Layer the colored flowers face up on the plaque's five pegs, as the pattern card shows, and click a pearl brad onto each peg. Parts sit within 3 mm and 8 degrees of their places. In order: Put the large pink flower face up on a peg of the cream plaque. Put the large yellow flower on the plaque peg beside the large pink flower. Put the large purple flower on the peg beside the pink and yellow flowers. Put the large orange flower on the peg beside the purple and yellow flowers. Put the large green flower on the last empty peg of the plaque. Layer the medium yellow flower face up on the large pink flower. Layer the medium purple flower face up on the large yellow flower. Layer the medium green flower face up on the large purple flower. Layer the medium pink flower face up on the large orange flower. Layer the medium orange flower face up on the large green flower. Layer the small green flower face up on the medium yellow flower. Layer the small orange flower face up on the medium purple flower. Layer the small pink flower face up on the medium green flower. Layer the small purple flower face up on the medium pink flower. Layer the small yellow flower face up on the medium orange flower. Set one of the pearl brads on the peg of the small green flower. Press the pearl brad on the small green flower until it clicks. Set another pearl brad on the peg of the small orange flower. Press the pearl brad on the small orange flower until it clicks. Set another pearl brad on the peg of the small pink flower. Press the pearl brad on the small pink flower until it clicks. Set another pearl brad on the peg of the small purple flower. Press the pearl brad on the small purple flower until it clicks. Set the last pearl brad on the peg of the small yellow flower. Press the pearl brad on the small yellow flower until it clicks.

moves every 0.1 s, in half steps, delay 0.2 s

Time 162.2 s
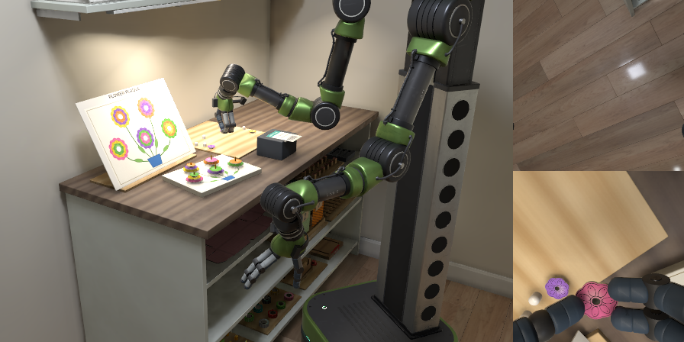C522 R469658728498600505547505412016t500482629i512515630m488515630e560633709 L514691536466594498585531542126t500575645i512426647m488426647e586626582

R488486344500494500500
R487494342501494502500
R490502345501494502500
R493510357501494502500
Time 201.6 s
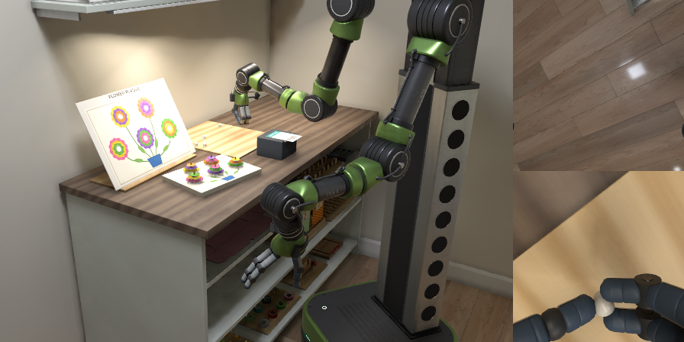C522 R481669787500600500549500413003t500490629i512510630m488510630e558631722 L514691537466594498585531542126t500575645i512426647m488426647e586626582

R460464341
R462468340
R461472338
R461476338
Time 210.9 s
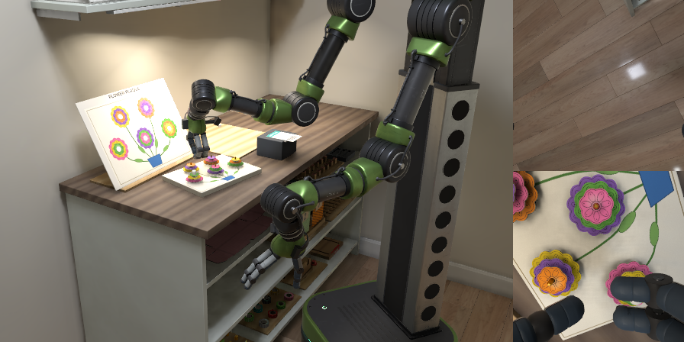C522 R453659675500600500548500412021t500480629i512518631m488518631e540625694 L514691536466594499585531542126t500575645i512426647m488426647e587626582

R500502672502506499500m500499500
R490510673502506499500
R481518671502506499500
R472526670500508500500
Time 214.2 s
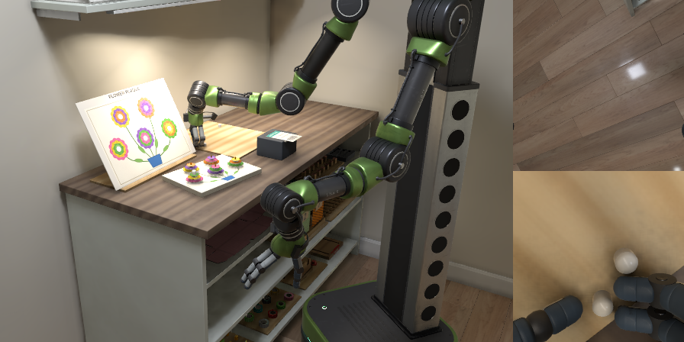C522 R441680752500600500536500407021t500481629i512519631m488518631e532622718 L514691537466594499585531542126t500575645i512426647m488426647e586626582

hold
hold
Rt500499500
hold
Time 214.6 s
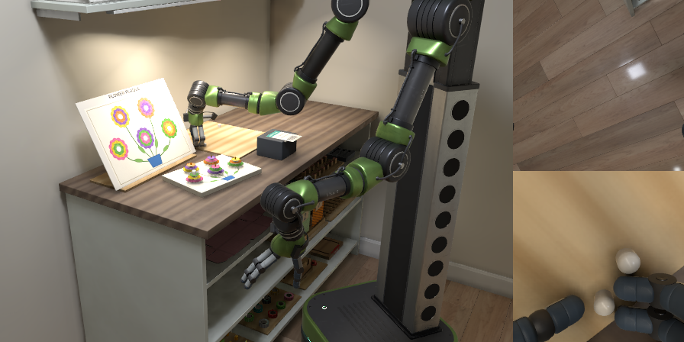C522 R441680752500600500536500407020t500482630i512519631m488518631e532622718 L514691536466594499585531542126t500575645i512426647m488426647e586626582

hold
hold
Rt500505501i500494500m500495500
hold
Rt500505500i500494500m500495500
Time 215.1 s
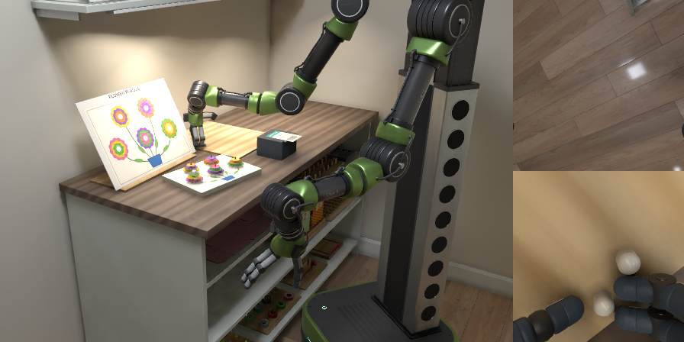C522 R441680752500600500536500407020t500481629i512519631m488518631e532622718 L514691536466594499585531542126t500575645i512426647m488426647e586626582

Rt500505500i500494500m500495500
Rt500505500i500494500m500495500
Rt500505500i500494500m500495500
Rt500501499i500499499m500499499
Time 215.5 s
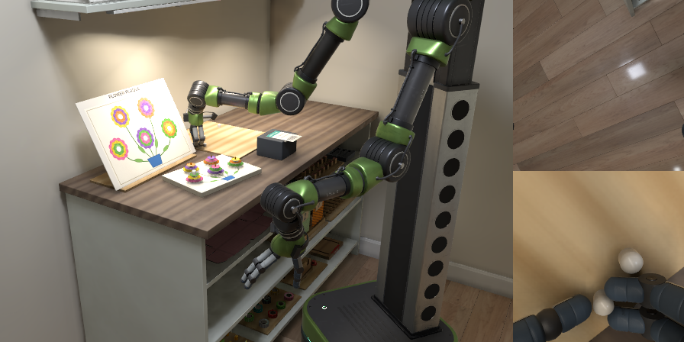C522 R441680752500600500536500407006t500488629i512511631m488512631e532622718 L514691537466594499585531542126t500575645i512426647m488426647e586626582

Rt500502498i500498498m500498498
Rt500504496i500496496m500497497
Ri500496497
Rt500504498m500496498
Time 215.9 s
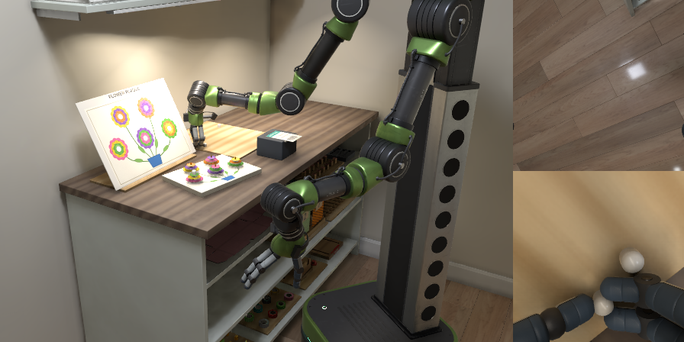C522 R441680752500600500536500407004t500489629i512510631m488510631e532622718 L514691536466594499585531542126t500575645i512426647m488426647e586626582

hold
hold
R502478499500502500500
R507458494
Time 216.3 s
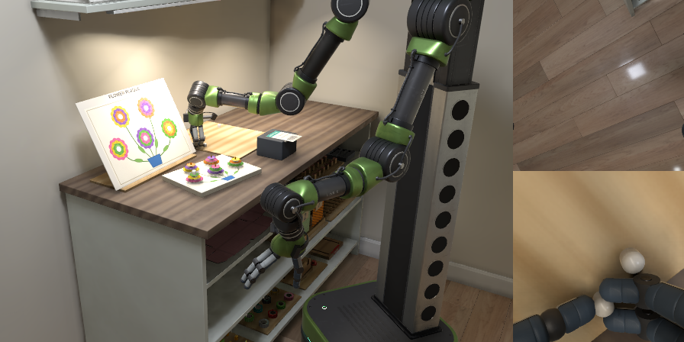C522 R441680752500600500536500407003t500490629i512509630m488510630e532622718 L514691536466594499585531542126t500575645i512426647m488426647e586626582

R515434471500504500500
R526424443502504499500
R532422406502504499500
R533428379500504500500
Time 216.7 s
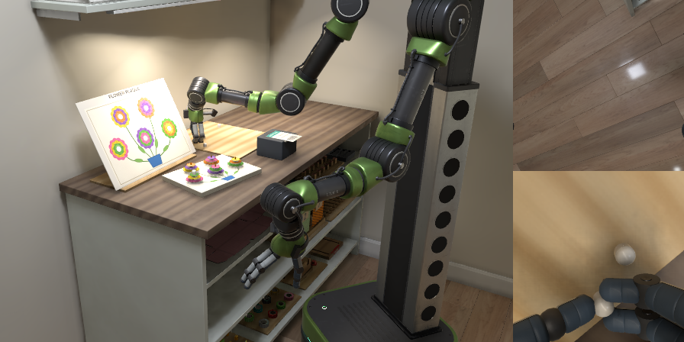C522 R442674750500600500535500406003t500490629i512509630m488510630e534623716 L514691537466594498585531542126t500575645i512426647m488426647e586626582

R527438360
R521450351
R511462345
R504474341
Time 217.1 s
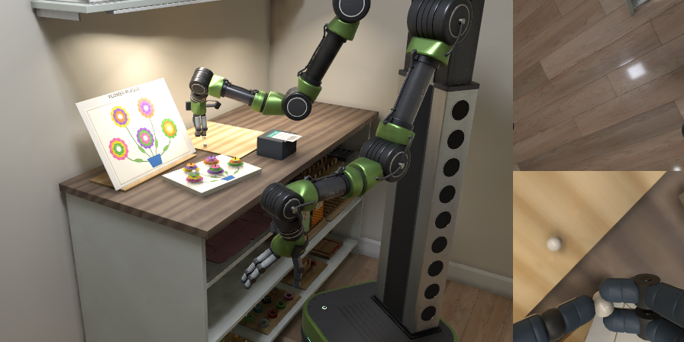C522 R447662730499600500533501405003t500490629i512509630m488510630e537626709 L514691536466594499585531542126t500575645i512426647m488426647e586626582

R495482340
R487490342499498498500
R483498355
R482504374500496500500
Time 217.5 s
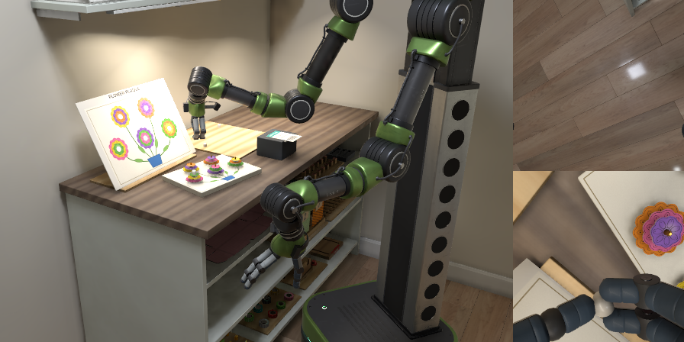C522 R447658704500600501533501405003t500490629i512509630m488510630e535624700 L514691536466594498585531542126t500575645i512426647m488426647e586626582

R485508402498496501500
R489510430498496501500
R493506460
hold
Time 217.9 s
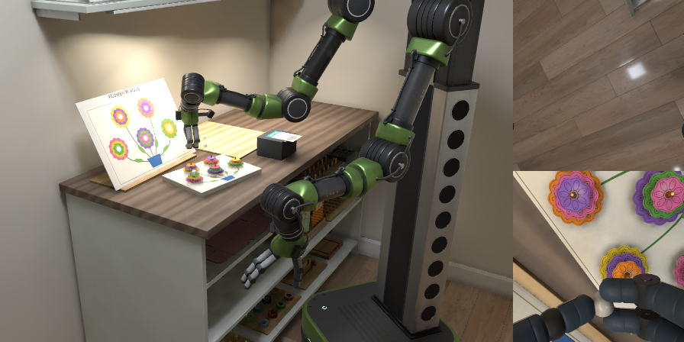C522 R444659683500600501534501406003t500490629i512509630m488510630e530620693 L514691536466594499585531542126t500575645i512426647m488426647e586626582

hold
hold
hold
hold
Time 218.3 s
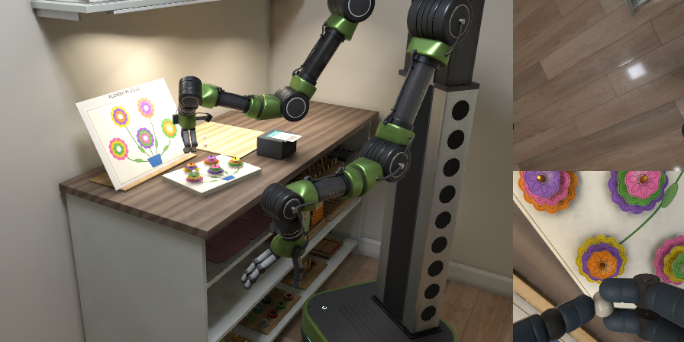C522 R443659680500600500535500406003t500490629i512509630m488510630e530620692 L514691536466594499585531542126t500575645i512426647m488426647e587626582

R502500501
hold
R501500504
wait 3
R509514502
R513530501
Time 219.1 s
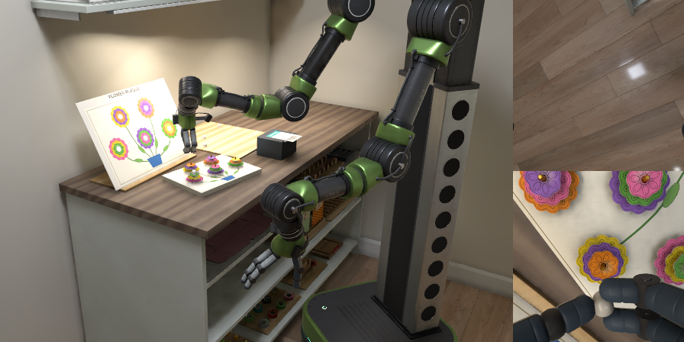C522 R443660680500600500535500406003t500490629i512509630m488510630e530620692 L514691536466594499585531542126t500575645i512426647m488426647e587626582

R515540502501500498500
R513538501
R507530502
R504524501
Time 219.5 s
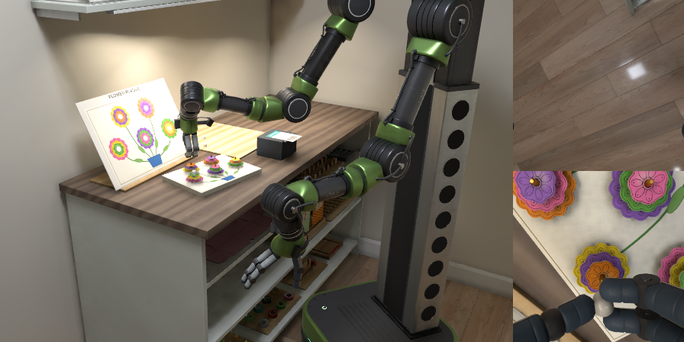C522 R445665680501600501535500406003t500490629i512509630m488510630e532621692 L514691536466594499585531542126t500575645i512426647m488426647e587626582

R502518501
R502516501
R502514501
R501512502
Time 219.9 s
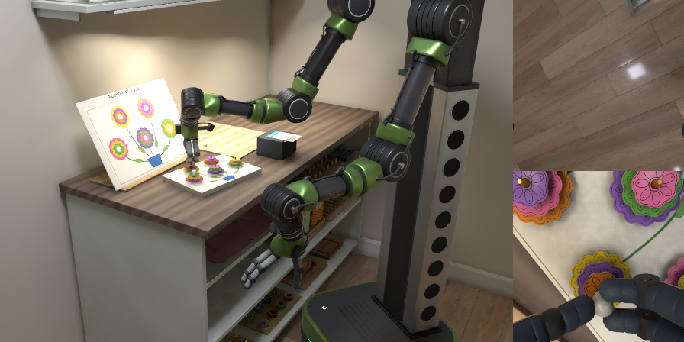C522 R445669680501600501535500406003t500490629i512509630m488510630e532621692 L514691536466594499585531542126t500575645i512426647m488426647e586626582

hold
hold
hold
hold
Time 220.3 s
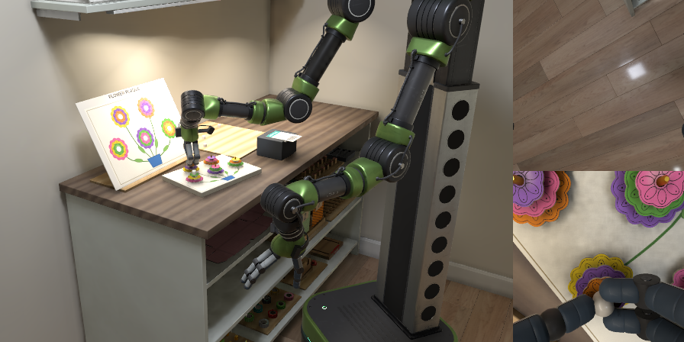C522 R445671680501600501535500406003t500490629i512509630m488510630e532621692 L514691536466594499585531542126t500575645i512426647m488426647e586626582

R502498501498500501500t500502499i500498499m500498499
R502498501499500502500t500499500i500499500m500499500
R502496501t500498500i500502500m500502500
R502490501t500497500i500503500m500503500
R501480502i500504500m500504500
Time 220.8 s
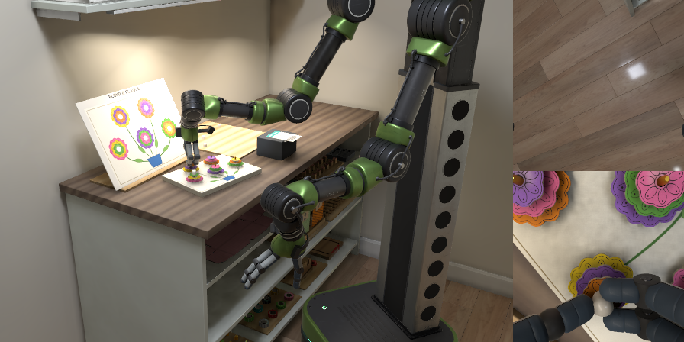C522 R445670680500600500535500406005t500488629i512510631m488510630e533622693 L514691536466594499585531542126t500575645i512426647m488426647e587626582

R501472504t500498500
R499474504
R501484504i500501500
hold
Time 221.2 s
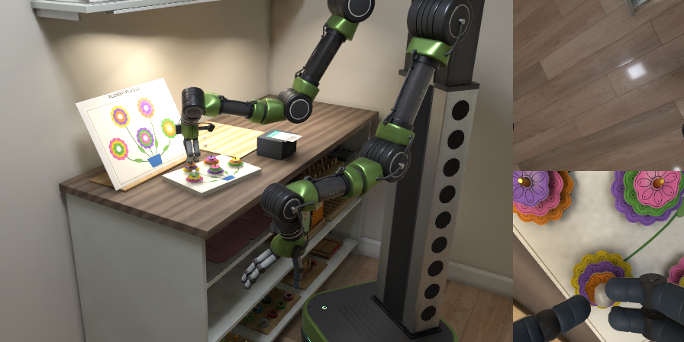C522 R445667680500600500535500406011t500485629i512514631m488514631e532622693 L514691536466594499585531542126t500575645i512426647m488426647e586626582

hold
Rt500499501
hold
Rt500504500i500495500m500495500
Rt500505500
Rt500505500i500495500m500495500
Rt500505500i500495500m500495500
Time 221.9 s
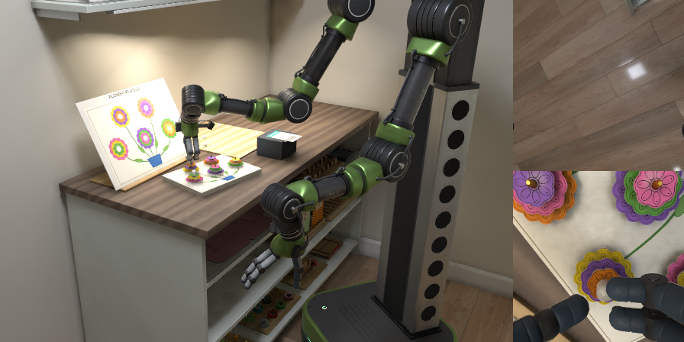C522 R445666681500600500535500406009t500487629i512512631m488512631e532622693 L514691536466594499585531542126t500575645i512426647m488426647e586626582

Rt500505500i500495500m500495500
Rt500501500i500499500m500499500
R501504502t500508495i500494497m500494497
R501512502t500517486i500487491m500487491
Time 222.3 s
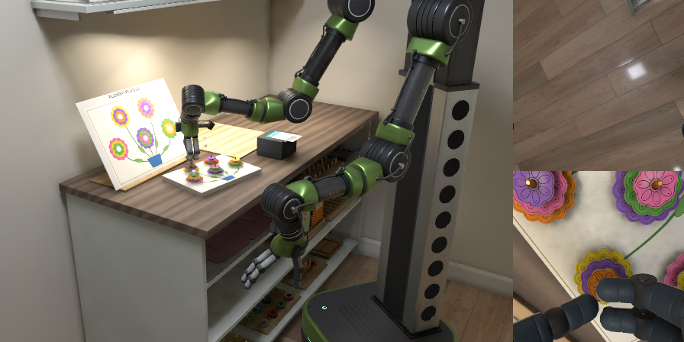C522 R445666681500600500535500406000t500493630i512506631m488506631e532622693 L514691536466594499585531542126t500575645i512426647m488426647e586626582

R503524503t500523478i500480485m500480486
R505534505t500518484i500484489m500484489
R506540507t500509494i500491495m500491495
R508542506t500505497i500494498m500495498
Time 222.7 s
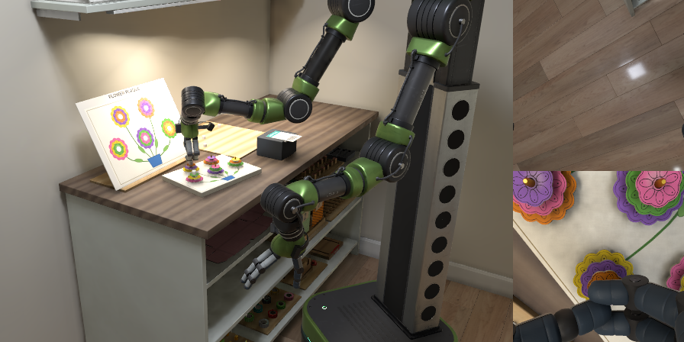C522 R445669681500600500535500406000t500501623i512500626m488500627e533622693 L514691536466594499585531542126t500575645i512426647m488426647e586626582

R508544506t500503499i500496499m500496499
R510546506t500510493i500490495m500490495
Rt500514489i500485491m500485491
R510544506t500514490
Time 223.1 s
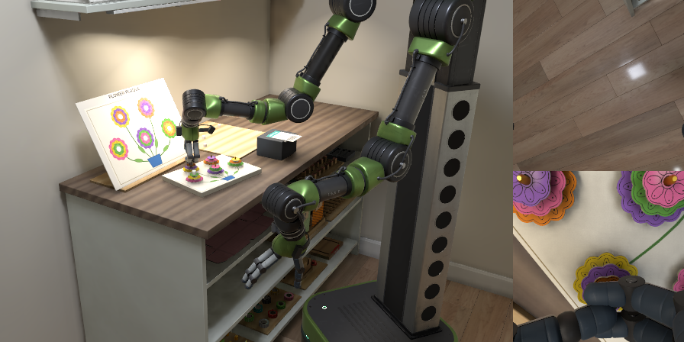C522 R445670681498600500535500406000t500502620i512500625m488500625e533622693 L515691536466594499585531542126t500575645i512426647m488426647e586625582

R509522502t500514492m500486493
R504484499i500488493
R503466497t500513493m500486494
R503466497t500509497i500491495m500490496
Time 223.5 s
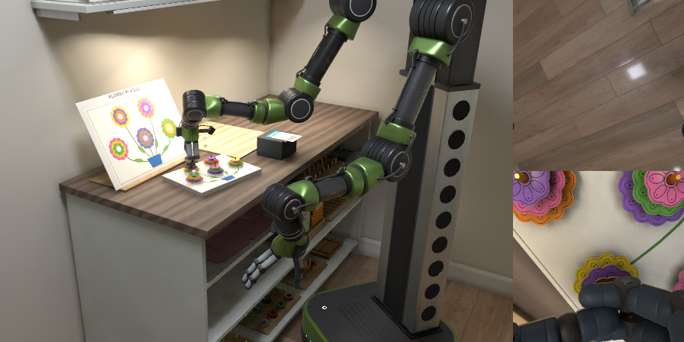C522 R445671681499600499535500406000t500504618i512497625m488499624e533622693 L514691536466594499585531542126t500575645i512426647m488426647e586626582

Rt500492508i500505503m500503504
Rt500490509i500506503m500505504
hold
hold
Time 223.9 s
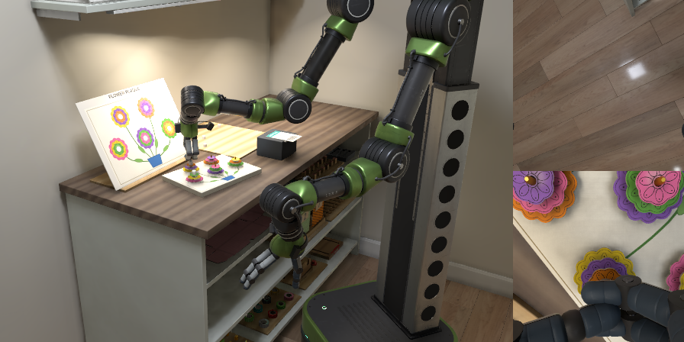C522 R445666681500600500535500406000t500504622i512499629m488500628e532622693 L514691536466594499585531542126t500575645i512426647m488426647e587626582

hold
hold
R501500502
R501498502
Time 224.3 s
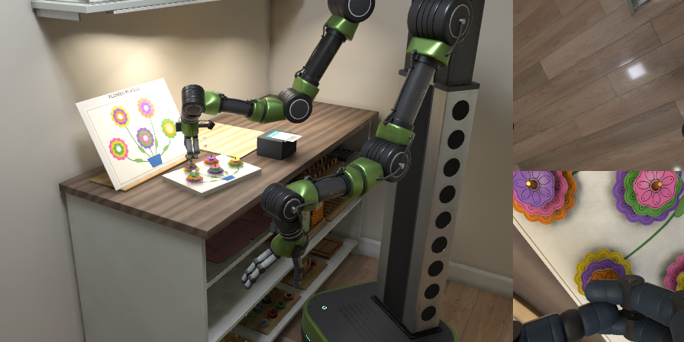C522 R445666681500600500535500406000t500504623i512500629m488501629e532622693 L514691536466594499585531542126t500575645i512426647m488426647e586626582

Ri500505502m500504502
R500498500t500490507
R500500500t500490506
hold
Rm500505502
hold
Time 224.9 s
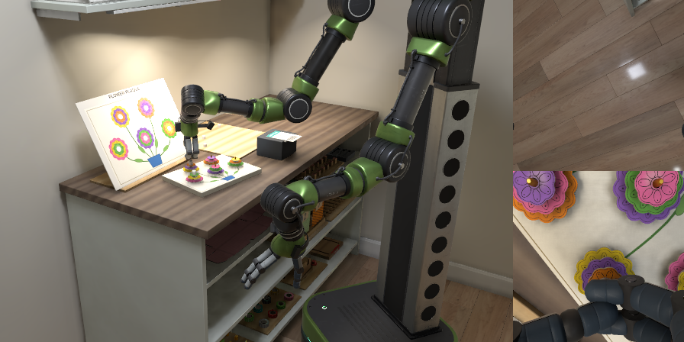C522 R445666681500600500535500406000t500503622i512500629m488501629e532621693 L514691536466594499585531542126t500575645i512426647m488426647e586626582

Rt500490506i500506502
Rm500505503
hold
R502498501
R504486507t500487506i500509503m500508503
R508470514498496501500t500482506i500515503m500514503
R514460542500494500500t500477506i500519502m500519503
R518460574500490500500t500481505i500516501m500516502
R522468610500490500500i500508500
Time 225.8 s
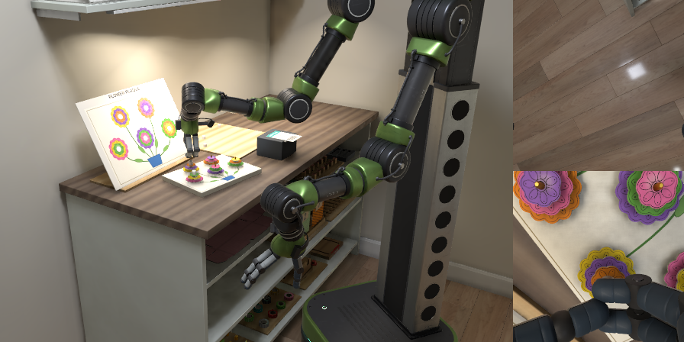C522 R446663683500600500537500407007t500488627i512511632m488512631e533622694 L514691536466594499585531542126t500575645i512426647m488426647e586626582

R525478634500488500500t500497501m500503500
R525490649500490500500t500500501m500500499
R520500654500490500500
R516510653500492500500i500499499
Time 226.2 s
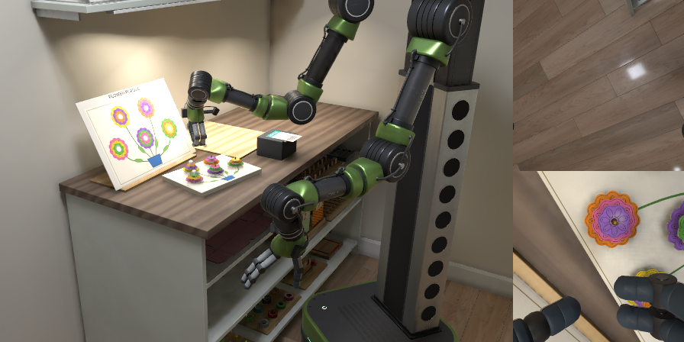C522 R449659703500600500542500409023t500479629i512519632m488519632e539626702 L514691536466594499585531542126t500575645i512426647m488426647e587626582

R511518653500492500500
R506530650502494501500
R501540647502494501500t500501501m500499500
R497552632
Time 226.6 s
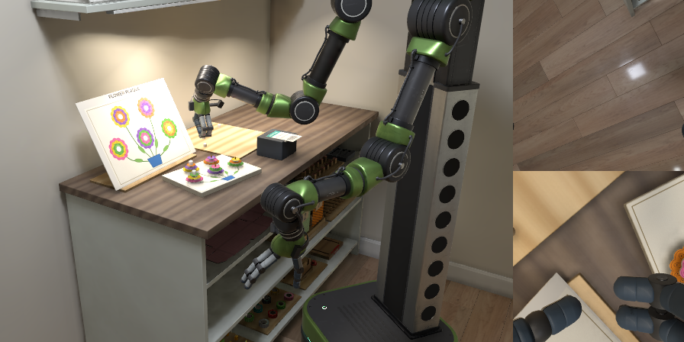C522 R451661728500600499546499411022t500480629i512519631m488519631e542628710 L514691536466594499585531542126t500575645i512426647m488426647e586626582

R494558612
R495558578
R496552547
R500536521
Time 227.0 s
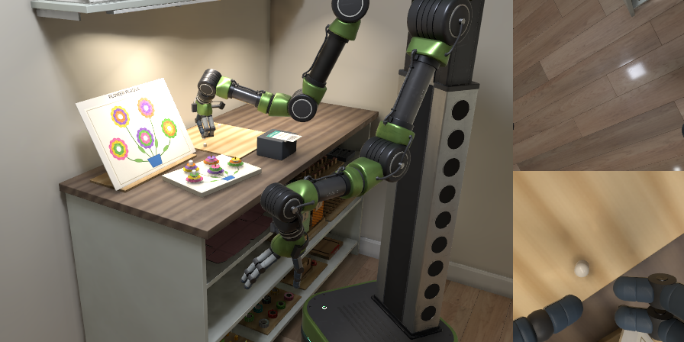C522 R450671748500600499548499412021t500481630i512519631m488518631e542627715 L514691537466594499585531542126t500575645i512426647m488426647e586626582

hold
hold
hold
hold
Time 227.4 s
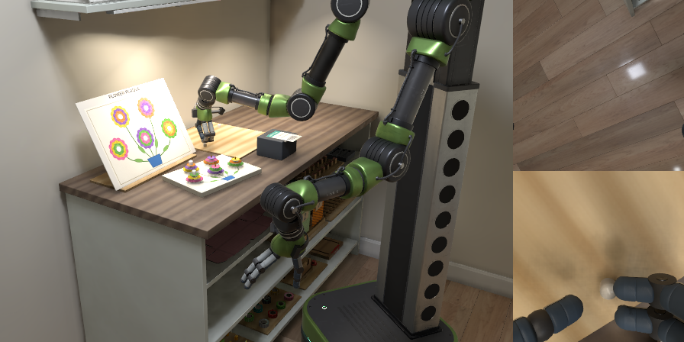C522 R449675751500600500548500412021t500481630i512519631m488518631e542627716 L514691536466594499585531542126t500575645i512426647m488426647e586626582

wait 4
R505506496500498500500
R506514492
R506522492
R503522495
R502518499
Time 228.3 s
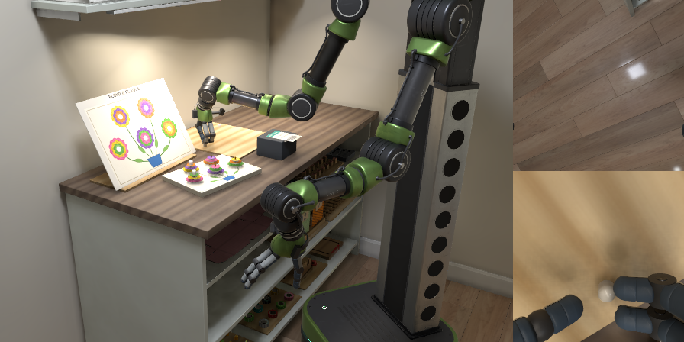C522 R450677750500600500549500413021t500481630i512519631m488518631e543627716 L514691537466594499585531542126t500575645i512426647m488426647e586626582

R502512499
hold
hold
hold
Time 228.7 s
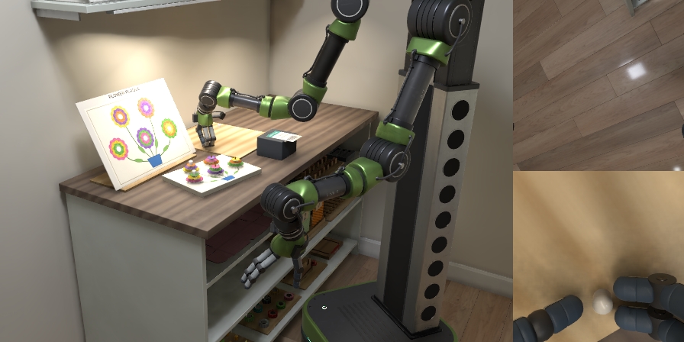C522 R450680750500600500549500413021t500481630i512519631m488518631e543628716 L514691536466594499585531542126t500575645i512426647m488426647e586626582

hold
Rt500505500i500495500m500494500
hold
Rt500505500i500495500m500494500
Rt500505500i500495500m500494500
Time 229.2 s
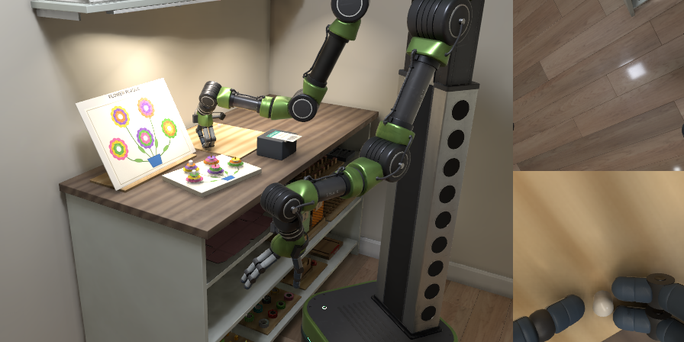C522 R450680749500600500549500413014t500484630i512515631m488514631e543628716 L514691536466594499585531542126t500575645i512426647m488426647e586626582

Rt500505500i500495500m500494500
Rt500505500i500495500m500494499
Rt500501500i500499500m500499499
Rt500503498i500499499m500498498
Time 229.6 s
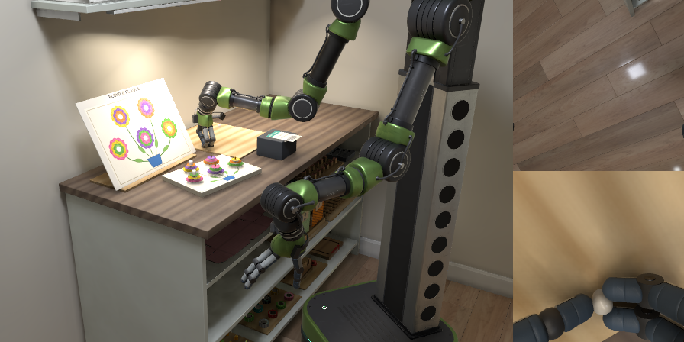C522 R450680749500600500549500413004t500489630i512511631m488509632e543628716 L514691536466594499585531542126t500575645i512426647m488426647e586626582

Rt500504496i500497497m500497497
Rt500505496i500496497m500496497
Ri500496498m500496498
Rt500503499
